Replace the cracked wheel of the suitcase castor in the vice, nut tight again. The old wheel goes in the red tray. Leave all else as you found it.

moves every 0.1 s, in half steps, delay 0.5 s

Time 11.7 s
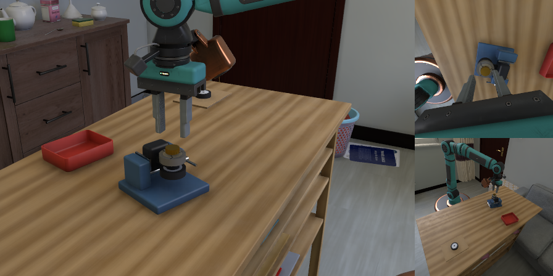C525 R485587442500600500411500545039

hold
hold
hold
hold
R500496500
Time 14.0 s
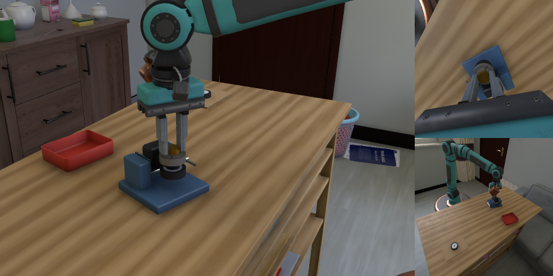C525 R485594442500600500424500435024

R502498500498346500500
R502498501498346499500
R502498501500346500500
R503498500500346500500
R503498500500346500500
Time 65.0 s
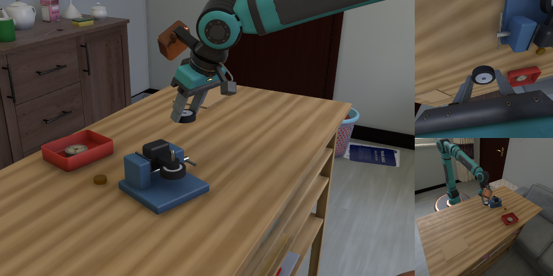C525 R488592479467591527438500422048

R493498400
R494508428
R499510459498498499500
R500506480
hold
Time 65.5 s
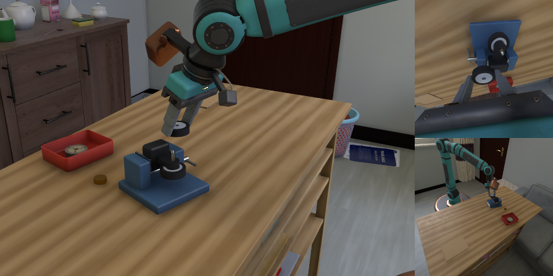C525 R485588452466591525440500420048

hold
hold
hold
hold
R503498502
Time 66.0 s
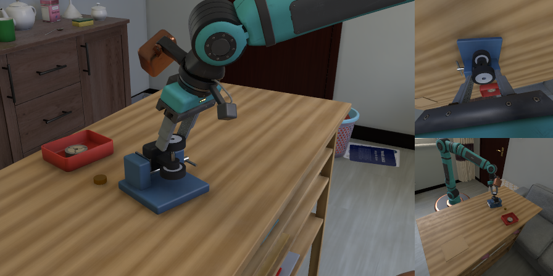C525 R485590442466591524442500419048

hold
hold
R503498502
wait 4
R502500501
R502504501
R502508501
R500510500
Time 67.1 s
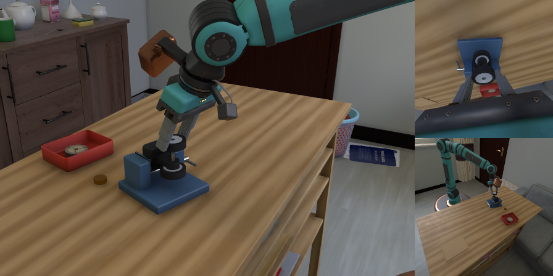C525 R485590443466591524442500419048

R500512500
R502512501
R503512500
R503510500
R503510500
R502510501
R502512501
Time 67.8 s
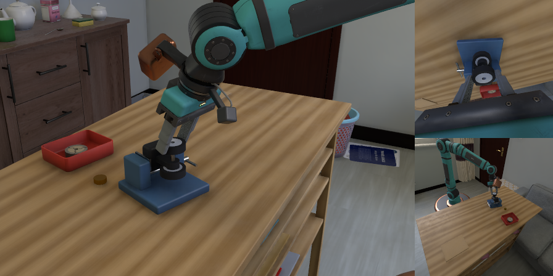C525 R484592443466591524442500419048

R502512501
R502512501
R502510501
hold
R503504500
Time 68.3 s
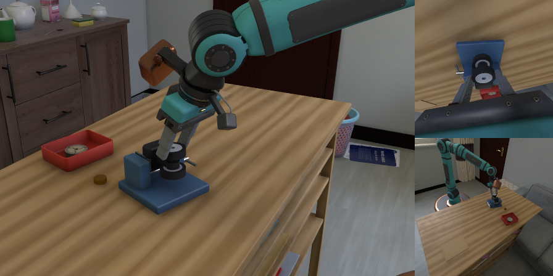C525 R485595443466591524442500419048

hold
hold
hold
R502498501500500500510
hold
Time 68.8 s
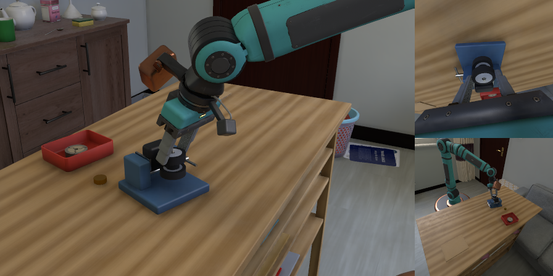C525 R485597443466591524442500419048

hold
R503498500
R503486500
R503466500
R489454504501492498500
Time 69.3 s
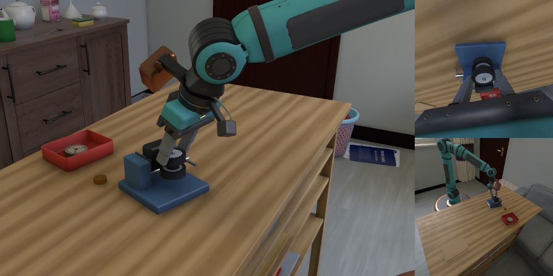C525 R485597443466591524442500419058

R469456511501482496500
R452468515502468491497
R449482517500460487500
R451488514502454486500
R453492514503450486500
R452496513503448485496
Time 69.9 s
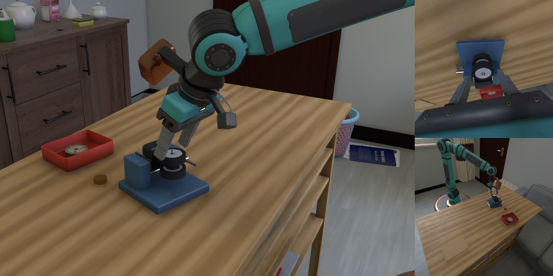C525 R483592443466591524444501417058

R446496518503448486500
R443498517501448486500
R443500520502450486500
R443506519501450485496
R445510517502448485500
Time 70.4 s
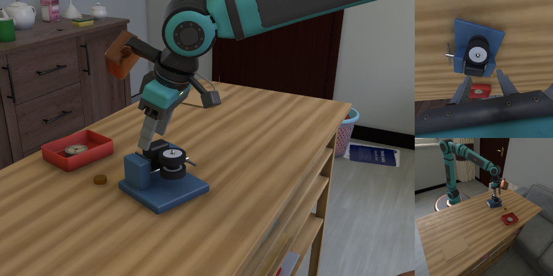C525 R473590446469594515472506404051

R446514518503448485500
R451520517503448486500
R456526516502450484497
R463532513501450484500
R465536513503450484500
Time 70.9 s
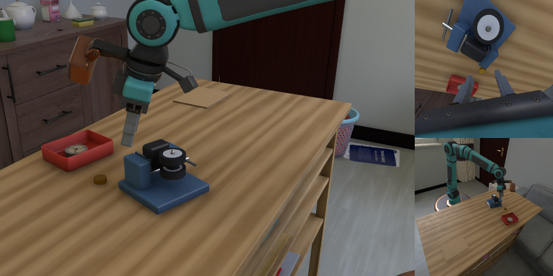C525 R462591450476597507507509401047

R470540511502448486500
R475542510503448486500
R478548510502448486500
R483550509502450485497
R486552507503454485500
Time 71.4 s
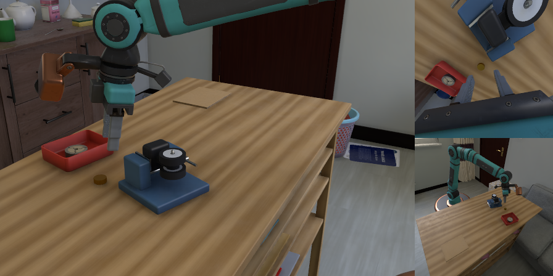C525 R453596453485599502542508409044

R489546507503460487500
R493538504501468490500
R497526503500478494500
hold
hold
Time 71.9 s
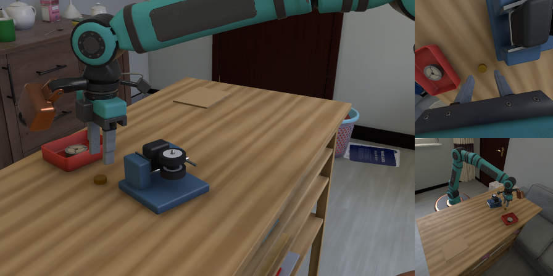C525 R448606454495600500571503429041

hold
hold
R502512499500500500495
R502524499
R502532499
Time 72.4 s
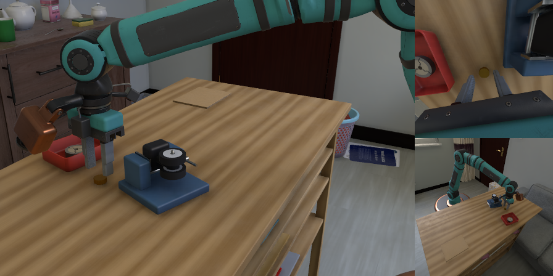C525 R447611455499600500581500441041

R502530499
R503520500
hold
hold
R501498502500500500463
hold
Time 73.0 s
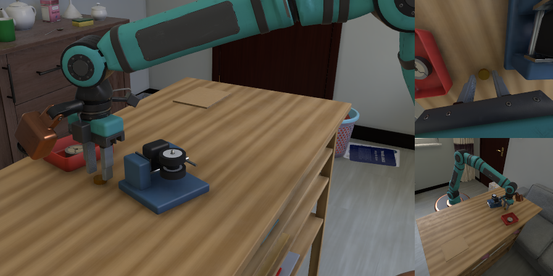C525 R447615455500600500581500441036

hold
hold
R502498499
hold
hold
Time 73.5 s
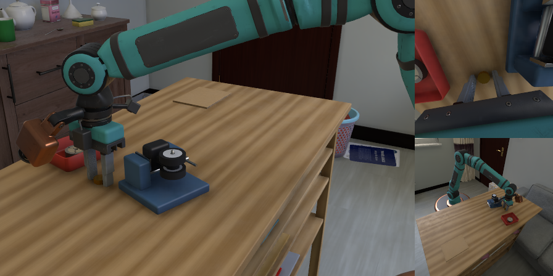C525 R447617455500600500581500441025

hold
R503484500500496500500
R504468499500490500500
R510446497500480500500
R515432497500470500500
R521422496500460500500
R525420494500456500500
R529426491500452500500
R534430489500452500500
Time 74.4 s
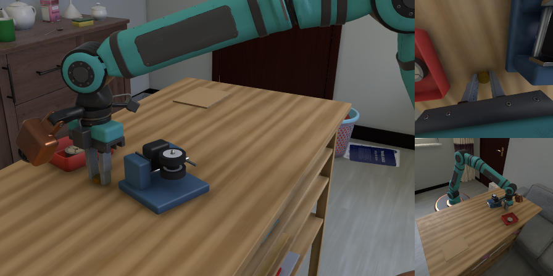C525 R447615455500600500582500443025

R542432486500450500500
R552436484499450498500
R563442481500450498500
R573454478500452498500
R582468474500452500500
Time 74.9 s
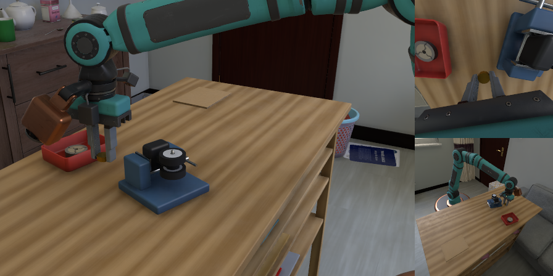C525 R451601453500600500595500468025

R587482472500452500500
R589492472500450500500
R583498473500452500500
R575502477500454500500
R565502481500460500500
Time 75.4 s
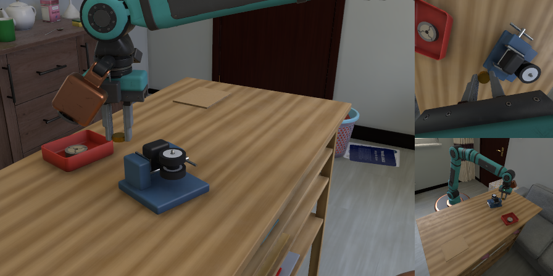C525 R462591450500600500600500501025

R555504484498472499500
R546506486498482499500
R533504490
R520502494
hold
